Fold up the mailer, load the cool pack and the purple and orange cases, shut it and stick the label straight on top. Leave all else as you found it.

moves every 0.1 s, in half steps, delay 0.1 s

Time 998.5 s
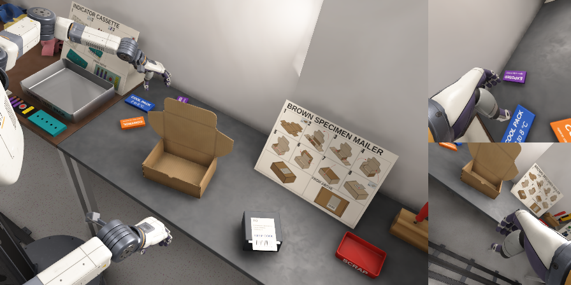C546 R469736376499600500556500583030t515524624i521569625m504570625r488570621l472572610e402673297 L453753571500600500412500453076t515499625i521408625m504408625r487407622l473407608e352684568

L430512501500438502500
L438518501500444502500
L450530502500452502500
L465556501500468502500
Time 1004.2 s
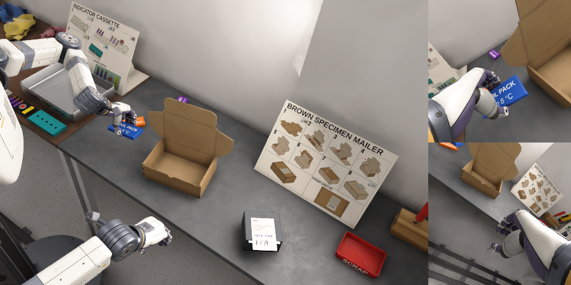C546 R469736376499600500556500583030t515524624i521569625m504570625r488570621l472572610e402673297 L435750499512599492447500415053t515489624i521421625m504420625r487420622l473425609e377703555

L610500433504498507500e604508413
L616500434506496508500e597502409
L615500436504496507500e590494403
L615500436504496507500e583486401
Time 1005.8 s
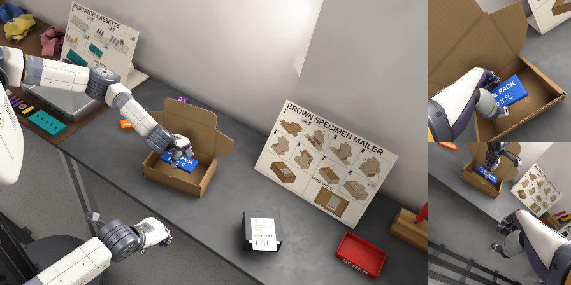C546 R469736376499600500556500583030t515524624i521569625m504570625r488570621l472572610e402673297 L486760473500600500452500412053t515489624i521421625m504420625r487420622l473425609e415705510

L500572500
L499556498
L500538500
L500518502
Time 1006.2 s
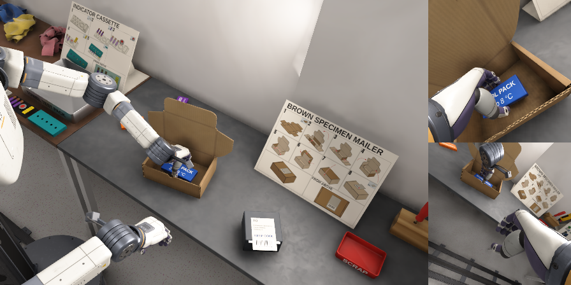C546 R469736376499600500556500583030t515524624i521569625m504570625r488570621l472572610e402673297 L486774473500600500452500412053t515489624i521421625m504420625r487420622l473425609e413710506

hold
hold
hold
hold
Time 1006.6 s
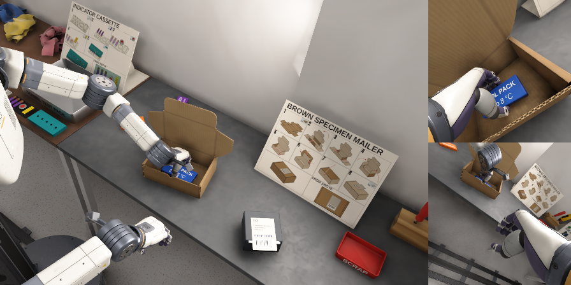C546 R469736376499600500556500583030t515524624i521569625m504570625r488570621l472572610e402673297 L486776473500600500452500412053t515489624i521421625m504420625r487420622l473425609e413711506

hold
L500498500
hold
L502498499
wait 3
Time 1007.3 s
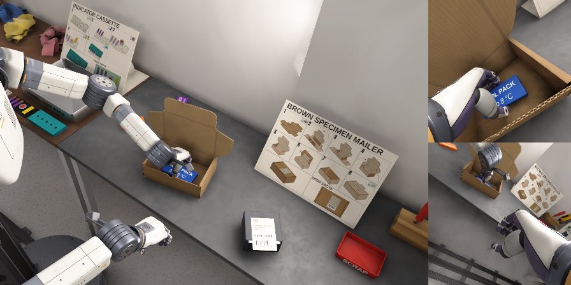C546 R469736376499600500556500583030t515524624i521569625m504570625r488570621l472572610e402673297 L486776473500600500452500412053t515489624i521421625m504420625r487420622l473425609e413711506

Lt500487499i500507499m500504499
Lt500496500i500502500m500501500r500501500
Lt500501500i500499500m500499500r500499500l500499500
Lt500503500i500497500m500497500r500496500l500496500
Lt500505500i500495500m500495500r500494500l500494500
Lt500506500i500492500m500493500r500493500l500488500
Lt500503500i500494500
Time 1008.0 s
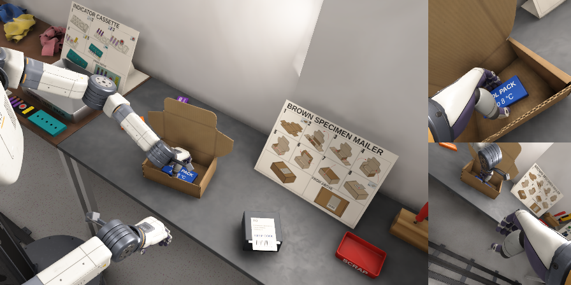C546 R469736376499600500556500583030t515524624i521569625m504570625r488570621l472572610e402673297 L486776473500600500452500412059t515492624i521418625m504417625r487416622l473421609e413711506

Li500497500
Lt500499500
Ll500498500
L498494500
L500462500
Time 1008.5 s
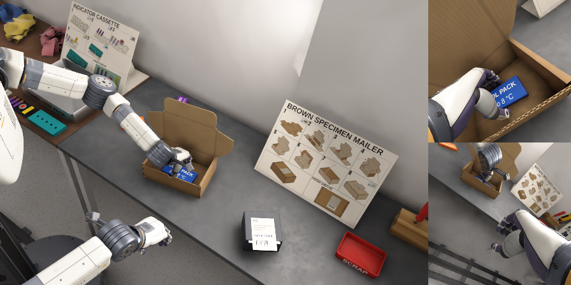C546 R469736376499600500556500583030t515524624i521569625m504570625r488570621l472572610e402673297 L486776473500600500452500412068t515495624i521412625m504412625r487412622l472411609e413711506

L498426501
L492406500e512462528
L478406497e509462531
L453416497500502502500
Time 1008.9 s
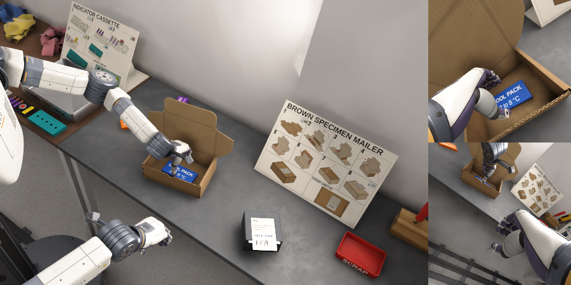C546 R469736376499600500556500583030t515524624i521569625m504570625r488570621l472572610e402673297 L485764473500600500452500412067t515495624i521412625m504412625r487412622l473411609e414707509

L427430502500506502500
L405456526500514500500
L391478549500520500500e444500601
L384496566500526502500e426498613
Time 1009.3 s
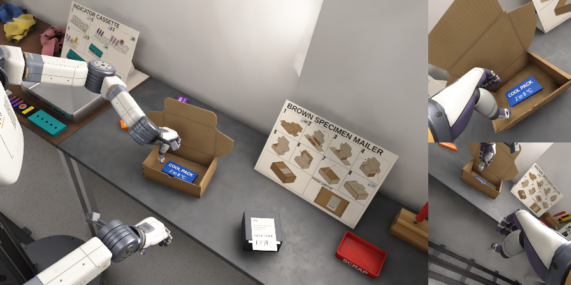C546 R469736376499600500556500583030t515524624i521569625m504570625r488570621l472572610e402673297 L473750474501600500448500414067t515495624i521412625m504412625r487412622l473411609e411704521

L383500572500528502500e414494612
L383502572500528502500e405488608
L385502572500528502500
L401504574500530502500
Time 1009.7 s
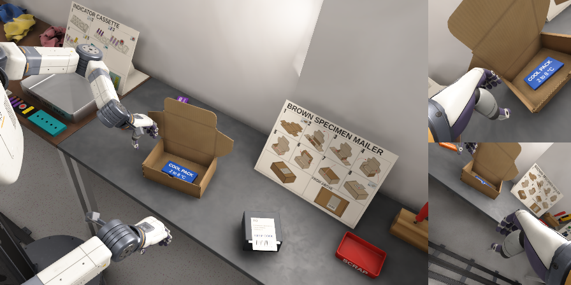C546 R469736376499600500556500583030t515524624i521569625m504570625r488570621l472572610e402673297 L450749487501600500434500425067t515495624i521412625m504412625r487412622l473411609e395702543

L425504578500532502500
L462502587501534502500
L497502594500536502500
L535502599500538500500e411442544
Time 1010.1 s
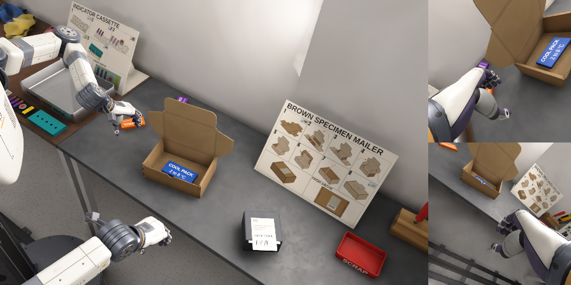C546 R469736376499600500556500583030t515524624i521569625m504570625r488570621l472572610e402673297 L434749503500600500419500442067t515495624i521412625m504412625r487412622l473411609e371696560

L560504606500540500500e433446530
L576502610500542500500
L581502611498542500500
L583502612499542498500
